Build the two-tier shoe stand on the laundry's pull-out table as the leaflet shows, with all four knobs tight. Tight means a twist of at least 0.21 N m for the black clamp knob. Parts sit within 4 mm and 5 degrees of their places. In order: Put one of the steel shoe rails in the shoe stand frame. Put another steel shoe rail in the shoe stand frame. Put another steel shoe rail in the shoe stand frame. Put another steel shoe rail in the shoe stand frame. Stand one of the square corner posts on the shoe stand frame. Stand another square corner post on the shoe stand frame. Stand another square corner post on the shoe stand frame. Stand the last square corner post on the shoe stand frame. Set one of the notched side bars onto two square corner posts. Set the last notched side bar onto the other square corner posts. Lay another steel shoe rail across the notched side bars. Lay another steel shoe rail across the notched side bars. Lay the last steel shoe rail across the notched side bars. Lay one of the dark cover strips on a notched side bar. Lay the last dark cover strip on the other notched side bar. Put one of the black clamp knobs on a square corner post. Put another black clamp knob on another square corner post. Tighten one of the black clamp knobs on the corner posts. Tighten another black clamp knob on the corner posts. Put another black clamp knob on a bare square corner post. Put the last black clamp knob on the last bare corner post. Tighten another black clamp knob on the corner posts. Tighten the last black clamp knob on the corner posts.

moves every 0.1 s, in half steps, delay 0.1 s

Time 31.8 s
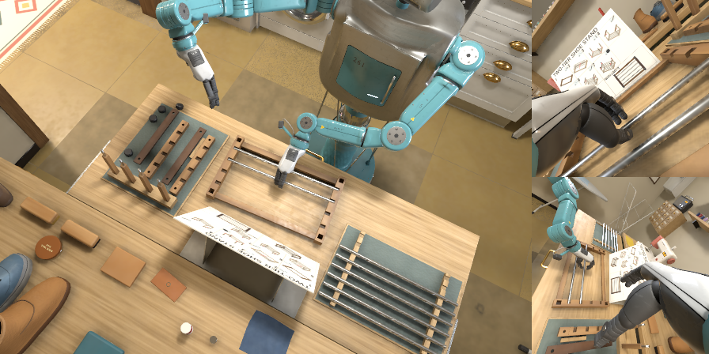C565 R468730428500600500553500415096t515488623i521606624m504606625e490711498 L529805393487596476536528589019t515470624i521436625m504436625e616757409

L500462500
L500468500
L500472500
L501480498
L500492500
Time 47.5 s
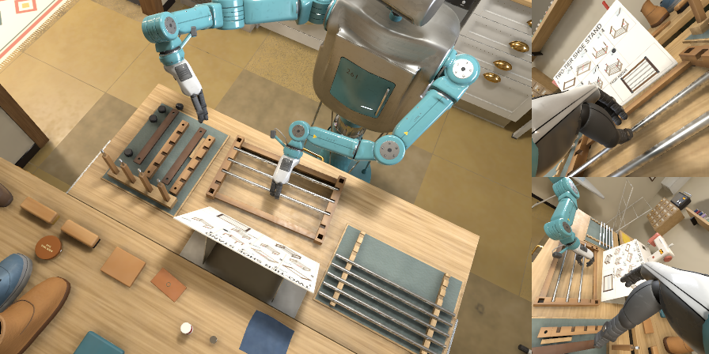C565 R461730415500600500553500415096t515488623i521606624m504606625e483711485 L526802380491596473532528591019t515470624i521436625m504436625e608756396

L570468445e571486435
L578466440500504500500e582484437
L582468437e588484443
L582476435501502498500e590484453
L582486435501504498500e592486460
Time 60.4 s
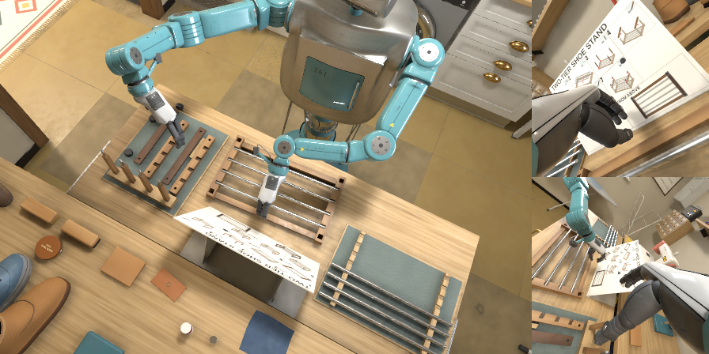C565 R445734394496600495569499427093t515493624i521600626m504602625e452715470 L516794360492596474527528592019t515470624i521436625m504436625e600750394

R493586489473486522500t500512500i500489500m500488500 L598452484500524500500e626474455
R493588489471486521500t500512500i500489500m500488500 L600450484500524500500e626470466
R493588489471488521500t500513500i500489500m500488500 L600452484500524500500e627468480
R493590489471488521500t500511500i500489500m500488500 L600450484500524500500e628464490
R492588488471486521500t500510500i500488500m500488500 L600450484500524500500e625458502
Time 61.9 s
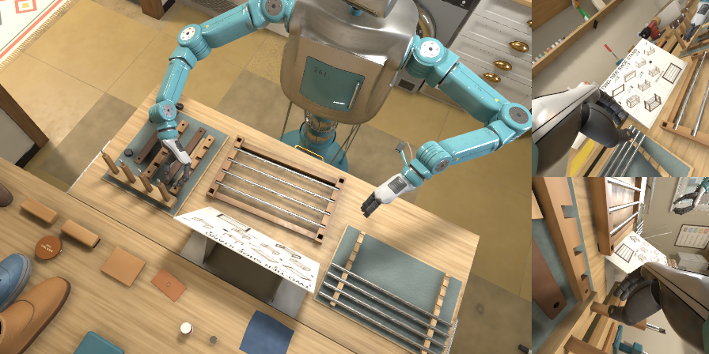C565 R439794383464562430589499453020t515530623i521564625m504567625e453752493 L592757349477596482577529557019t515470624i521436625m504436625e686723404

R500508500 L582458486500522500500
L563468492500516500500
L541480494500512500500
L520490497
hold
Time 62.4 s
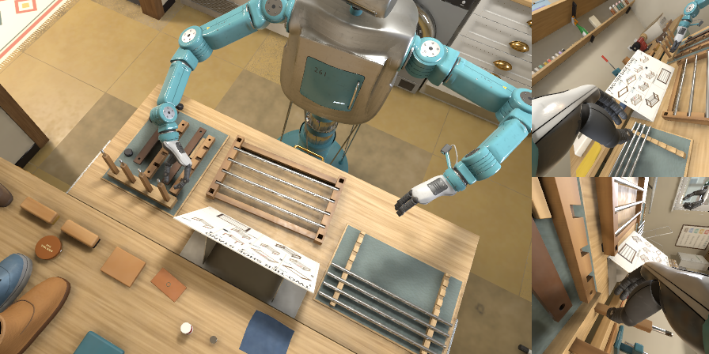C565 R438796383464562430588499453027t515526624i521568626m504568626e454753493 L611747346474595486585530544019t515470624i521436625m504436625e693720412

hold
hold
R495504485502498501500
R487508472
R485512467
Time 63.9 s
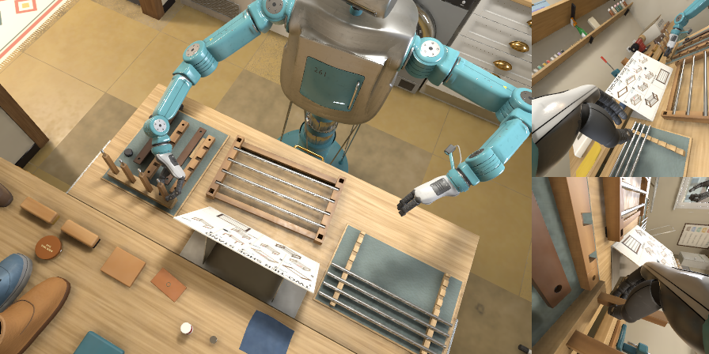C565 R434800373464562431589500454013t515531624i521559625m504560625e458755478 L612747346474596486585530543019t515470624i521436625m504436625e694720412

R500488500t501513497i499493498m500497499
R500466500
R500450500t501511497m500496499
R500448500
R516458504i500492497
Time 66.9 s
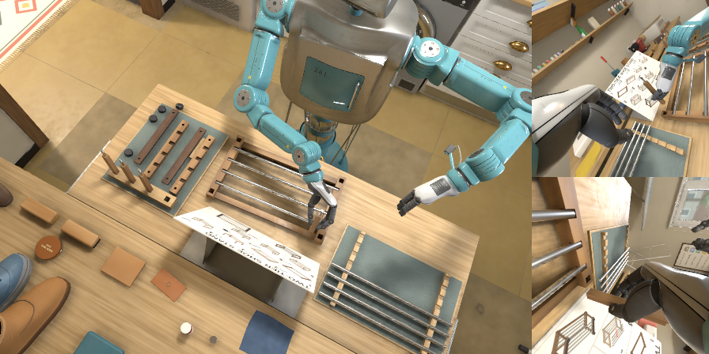C565 R559786345470562428592500461011t515533624i521559625m504560625e505762442 L612747346474596486585530543019t515470624i521436625m504436625e694720412

R533506487e519474479
R513516494500498500500e505488491
R503518499e499496497
R498512499e494494498
R498504499e495494496
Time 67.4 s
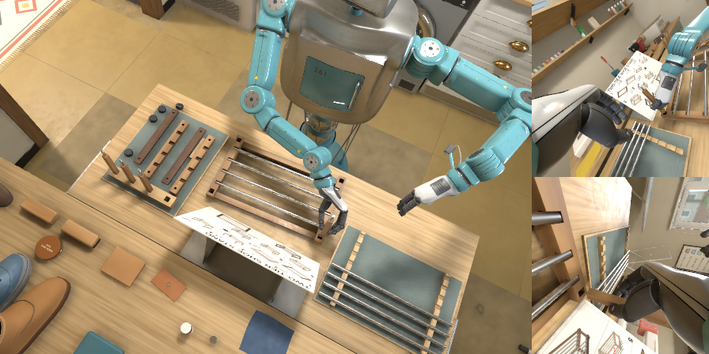C565 R563789343470562428592500462011t515533624i521559625m504560625e507759439 L612747346474596486585530543019t515470624i521436625m504436625e694720412

Rt500511497e496496499
hold
hold
R498506499500502500500
R496514499500504500500e501498498
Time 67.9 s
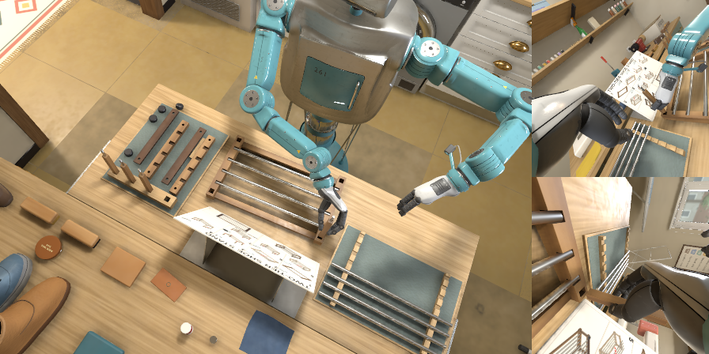C565 R563789343470562428592500461012t514533624i521559625m504560625e507758439 L612747346474595486585530543019t515470624i521436625m504436625e694720412

R498518499500504500500e499496497
R498518499e499496497
R500520500e501498498
R500520500e499498497
Re499496497
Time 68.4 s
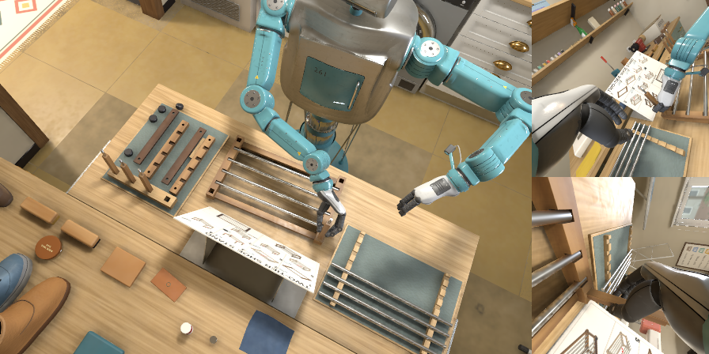C565 R563795343468562428592500460012t514533624i521559625m504560625e507757438 L612747346474596486585530543019t515470624i521436625m504436625e694720412

R498504499
hold
hold
hold
R500518500e500494496
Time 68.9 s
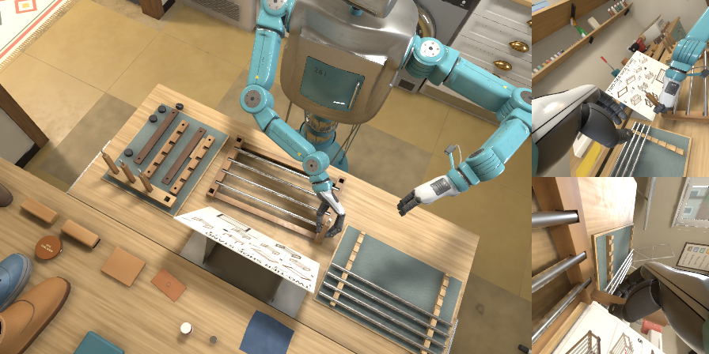C565 R562795342468562428592500460012t514533624i521559625m504560625e507757438 L612747346474596486585530543019t515470624i521436625m504436625e694720412

R500530500t501508498i500495499m500497499e502492494
R500522500t500503499i500498499m500499499e501494496
Rt500499500i500501500m500501500
Rt500499500m500501500
Rt500498500i500502500m500502500
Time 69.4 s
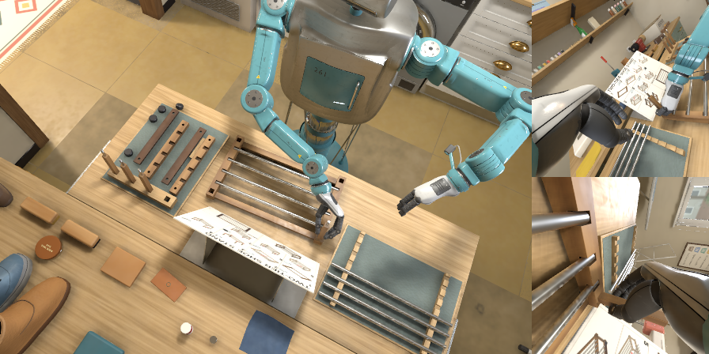C565 R562799343468562428592500460015t515531624i521561625m504561625e507756437 L612747346474596486585530543019t515470624i521436625m504436625e694720412

Rt500498500i500502500m500503500
Rt500495500i500506500m500506500
Rt500495500i500506500m500506500
hold
Rt501498500
R504496512
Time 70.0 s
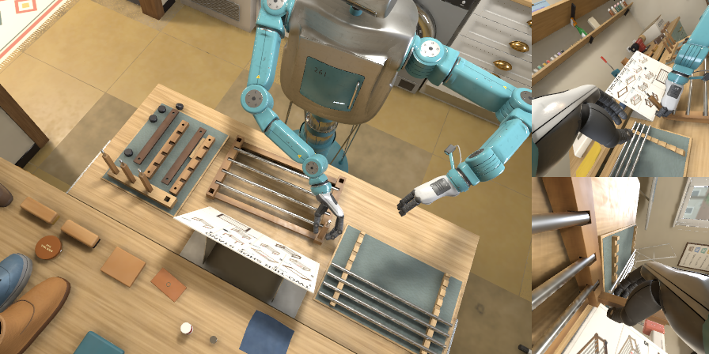C565 R562799343468562428592500460027t514526624i521567625m504568625e507755437 L612747346474596486585530543019t515470624i521436625m504436625e694720412

R511492528
R516488536e482496502 L500500500
R514488535e481490499
R499480538
R481468551
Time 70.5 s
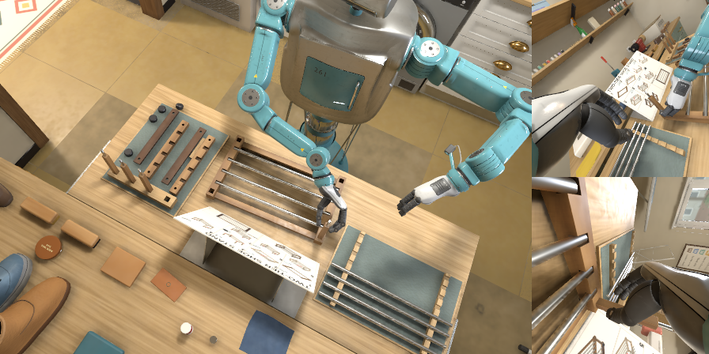C565 R565797349468562428592500460028t515525624i521568625m504568625e503755438 L612747346474595486585530543019t515470624i521436625m504436625e694720412

R463452563
R458442572
R471428549
R491414514
R515416471
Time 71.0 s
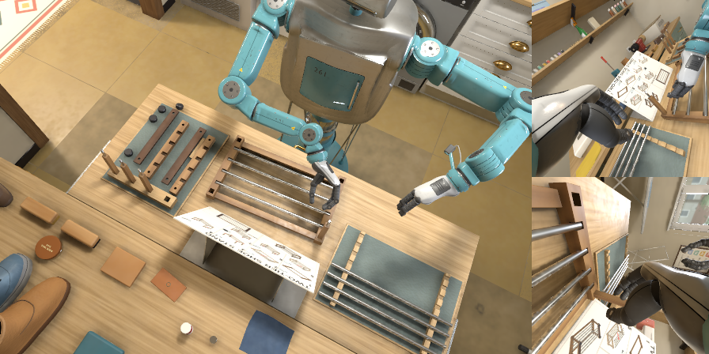C565 R558782364469562428592500460028t515525624i521568625m504568625e488750442 L611747346474595486585530543019t515470624i521436625m504436625e694720412

R535428441
R540444434
R534458444
R519474467
R508490486
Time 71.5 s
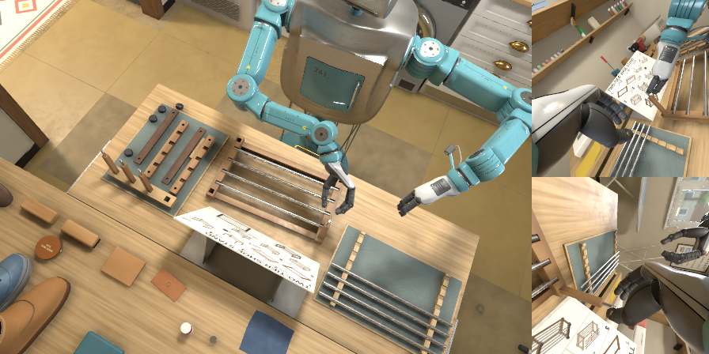C565 R565766351468562428592500460028t515525624i521568625m504568625e499740433 L612747346474596486585530543019t515470624i521436625m504436625e694720412

hold
hold
hold
B501495507
B504482523
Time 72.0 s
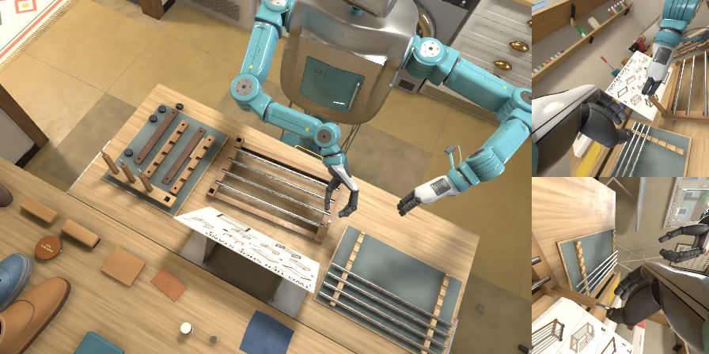C565 R566766350469562428592500460028t515525624i521568625m504568625e499740433 L612747346474595486585530544019t515470624i521436625m504436625e693720413

B509468540
B511461549
B511461548
B508470538
B504484521
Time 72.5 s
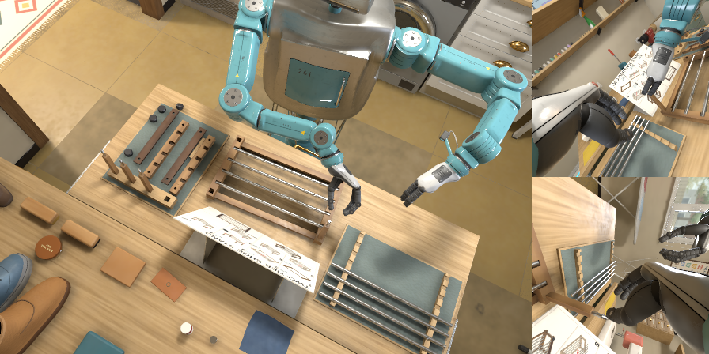C565 R569766351480562424597500474028t515525624i521568625m504568625e492740424 L615747354476596482577530556019t515470624i521436625m504436625e687720430

hold
hold
R502500501
hold
hold
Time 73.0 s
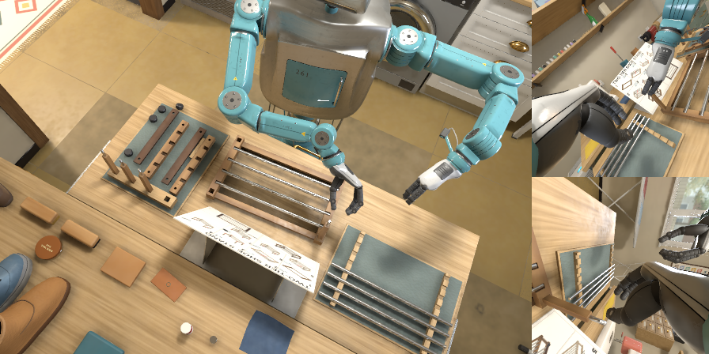C565 R570766351482562424597500477028t515525624i521568625m504568625e490740421 L616747355476596482576530558019t515470624i521436625m504436625e685720435

hold
hold
Re503510503
Re511536511
Re521560519
Re531570525
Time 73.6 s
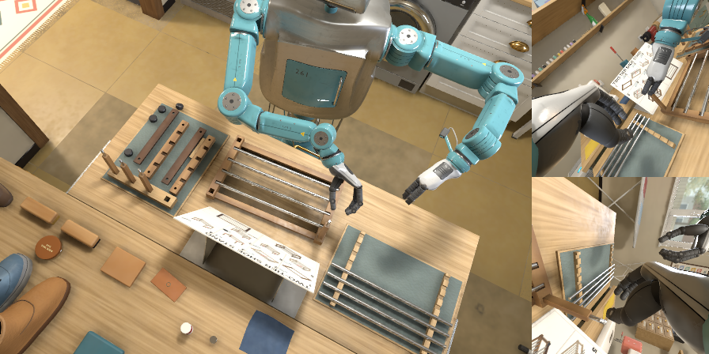C565 R570765351482562424597500477028t515525624i521568625m504568625e492747423 L616747355476596482576530558019t515470624i521436625m504436625e685720435

R500500500e538568529
Re544564531
Re549558534
Re555554536
Re548540531
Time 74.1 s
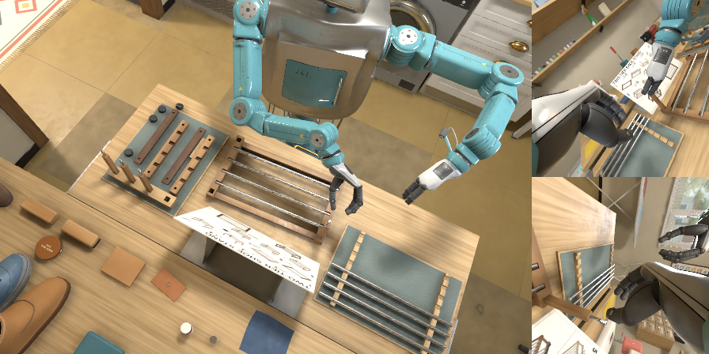C565 R570765351482562424597500477028t515525624i521568625m504568625e504763431 L616747355477596482576530558019t515470624i521436625m504436625e685720435

hold
hold
hold
R476504506e474504501 L500500500500510500500
R451508511500502500500e442506502 L502500501500520500500
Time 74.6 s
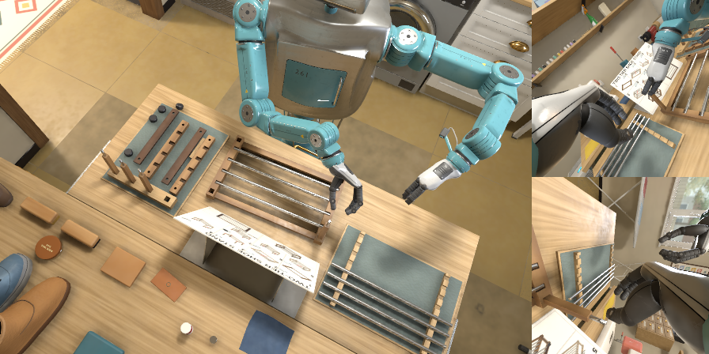C565 R570765351482562424597500477028t515525624i521568625m504568625e505765433 L616747355476596482577530557019t515470624i521436625m504436625e685720435

R425516519500504500500e411506503 L500502500500528500500
R410518524500506500500e404512515 L501502498500532500500
R400520527500506500500 L503500499500534500500
R398520526500506500500 L502500501500536500500
R396520527 L502500501500534500500
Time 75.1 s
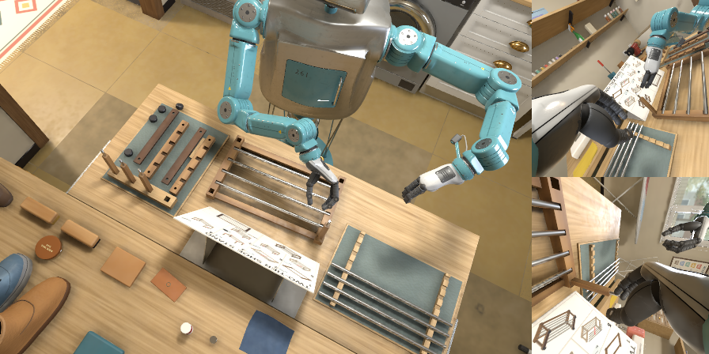C565 R551769357479562424596500473028t515525624i521568625m504568625e487768437 L617747355473595488588530537019t515470624i521436625m504436625e683721430

R396520527502504501500e428524554 L500500500502532501500
R394520526502506501500 L500502500503526499500
R397520525500508500500 L500500500500520500500
R397520525500506500500
R396520527500506500500 L500500500
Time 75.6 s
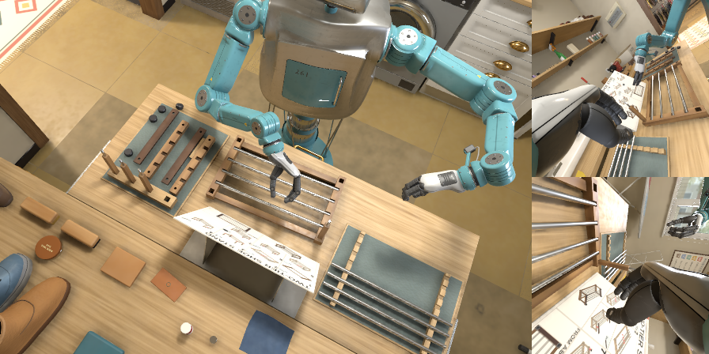C565 R521775364475562425595500468028t515525624i521568625m504568625e463773454 L617747355470595496595530512019t515470624i521436625m504436625e677723422

R396520527500506500500
R398520528500506500500
R396520527500506500500
R396520527500506500500
R397520525502506501500
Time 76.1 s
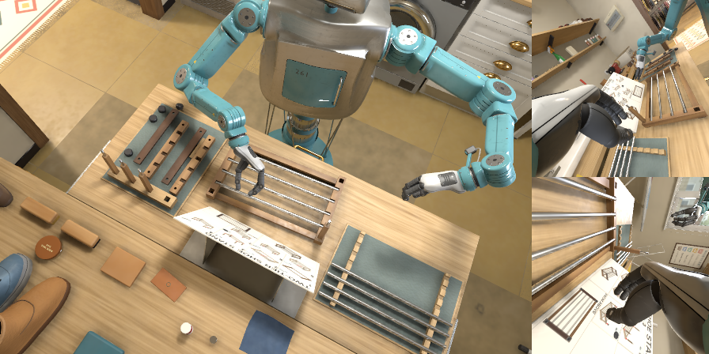C565 R493780372472562427593499464028t515525624i521568625m504568625e444767473 L617747356470595496595530512019t515470624i521436625m504436625e677723422

R397520525502506501500e451462567
R396520527500506500500
R396520527
R396520527499506502500
R396518527
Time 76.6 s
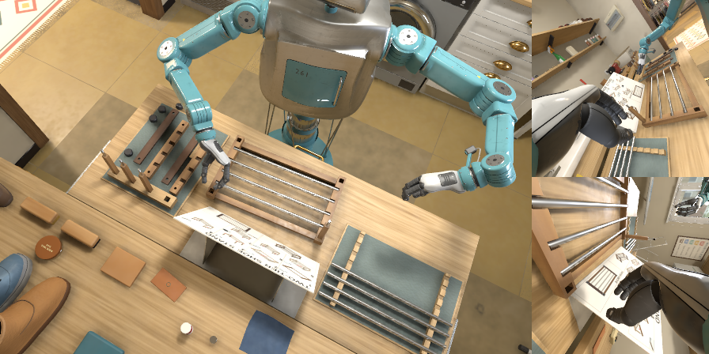C565 R469785378469562428592500460028t515525624i521568625m504568625e434758487 L617747356470595496595530512019t515470624i521436625m504436625e677723422

R398520528500506500500
R396520527
R397520525500506500500
R397518525500506500500
R410518524500506500500
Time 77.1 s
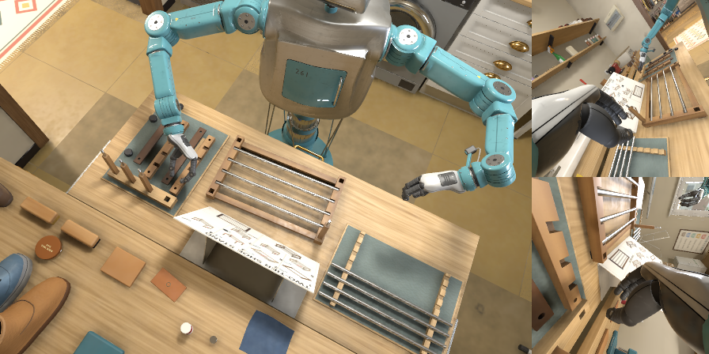C565 R441790386465562429590500455028t515525624i521568625m504568625e427741497 L617747356470595496595530512019t515470624i521436625m504436625e677723422

R424514520
R445512516500502500500
R462510509500502500500
R482514504
R495520502
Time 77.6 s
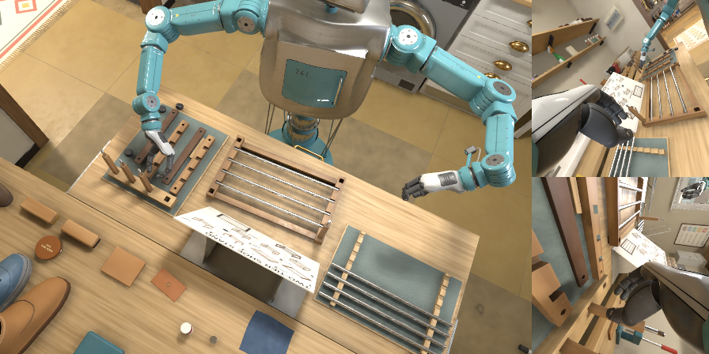C565 R423793390463562430588499453028t515525624i521568625m504568625e427742501 L617747356470595496595530512019t515470624i521436625m504436625e677723422

R500516500
R500508500
hold
hold
hold
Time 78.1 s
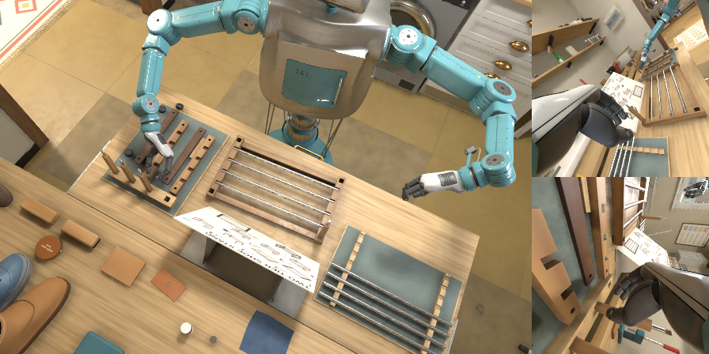C565 R423796391463562431588499452028t515525624i521568625m504568625e428744501 L617747356470595496595530512019t515470624i521436625m504436625e677723422

R494506487
R488510474502500501500
R486512469
R487510472
R489510472
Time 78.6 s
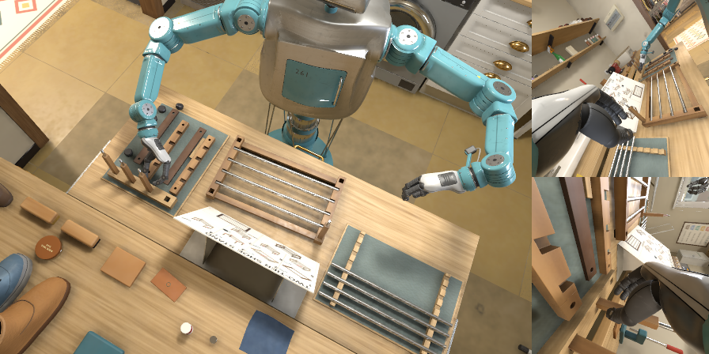C565 R420798386463562431588500452028t515525624i521568625m504568625e429748497 L617747355470595496595530512019t515470624i521436625m504436625e677723422

R486510474t500504500i500498500m500497500
R491508484t500509500i500492500m500491500
Rt500502500i500498500m500499500
Rt500506498i500496499m500498499
Rt500504500i500496500m500495500
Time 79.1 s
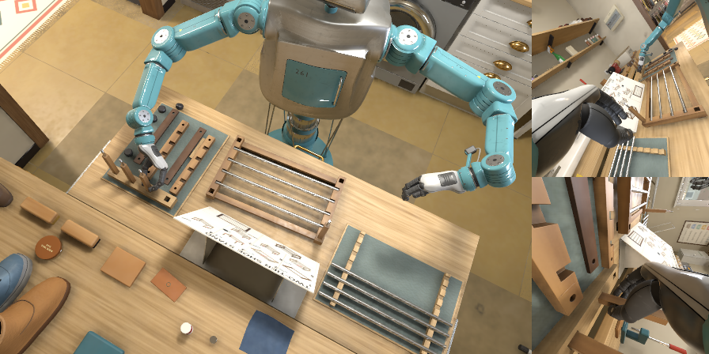C565 R418800381463562431588500452018t515531624i521563625m504564625e431753491 L617747356470595496595530512019t515470624i521436625m504436625e677723422

Rt500503500m500495500
Rt500497500i500501500m500495500
Rt500503499i500499499m500500499
R500488500t501509497i500496498m501500499
R500466500t501513496i499493498m501499499
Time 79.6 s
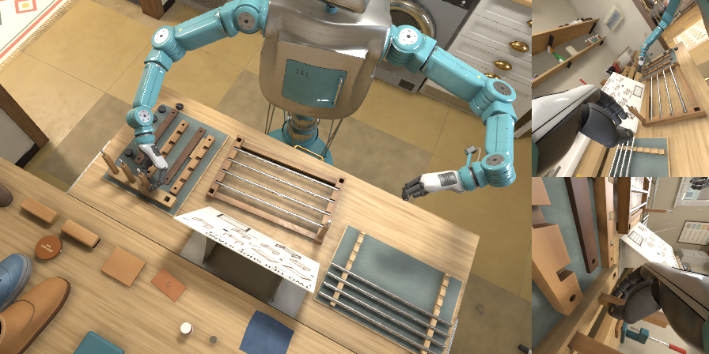C565 R418800382463562431588500452014t515532624i521561625m504561625e431753491 L617747356470595496595530512019t515470624i521436625m504436625e677723422

R498450499t501511497m500497499
R500446500t500509497
R516458502500496500500i500493498
R544474504500488500500
R570484507500478500500t501509498
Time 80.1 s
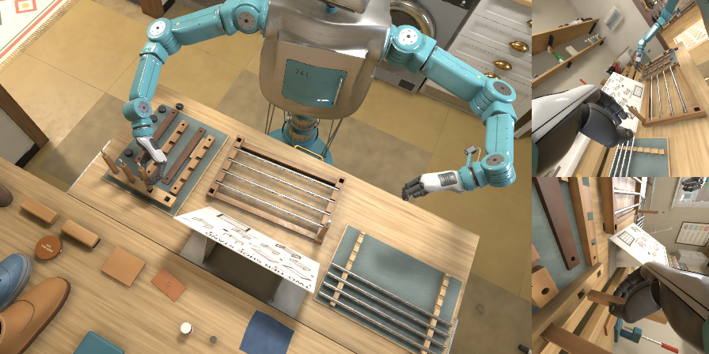C565 R422788382465562430590500456012t515534623i521560625m504561625e428746494 L617747356470595496595530512019t515470624i521436625m504436625e677723422

R589486508500472500500
R599484510500470500500
R602484508500468500500e498496499
R603486509500470500500
R602488508500472500500
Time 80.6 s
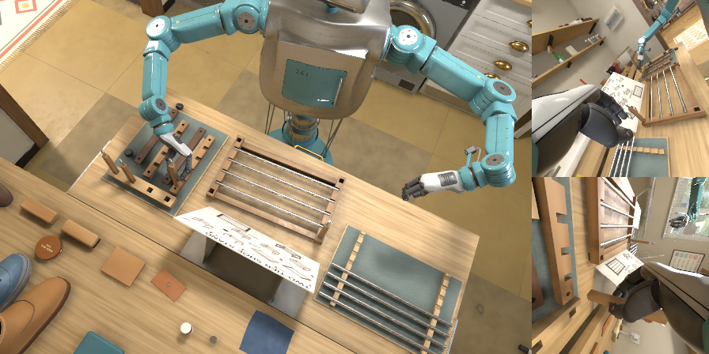C565 R448784384484562423598501480012t515534624i521560625m504561625e428745494 L617747356470595496595530512019t515470624i521436625m504436625e677723422

R599490510500472500500
R593494509501470498500
R593498507499468497500
R596500506498468499500
R600502508500468500500
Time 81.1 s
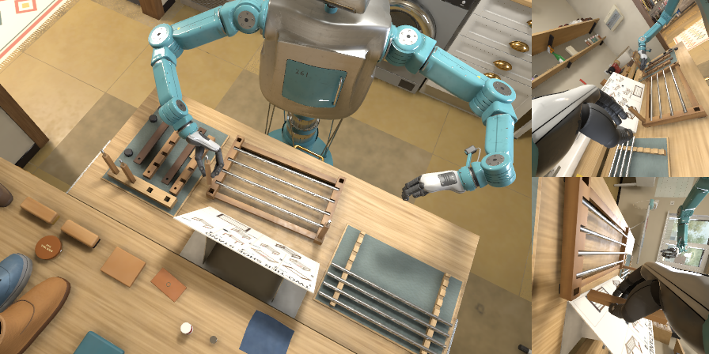C565 R472783386503562421600500504012t515534624i521560625m504561625e430749490 L617747356470595496595530512019t515470624i521436625m504436625e677723422

R602502508500468500500e518526458
R604502507501468498500
R602504506500468500500
R602504508500468500500
R603502509500470500500
